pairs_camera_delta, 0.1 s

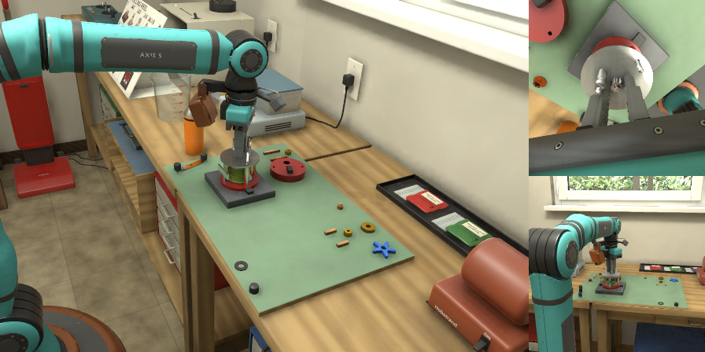R -56 -60 1063, -6 85 52, -15 51 -85, 21. Camera 621, 6 -85 -52

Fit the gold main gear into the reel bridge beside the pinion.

position x=+3 y=-35 z=-22 grip=+6
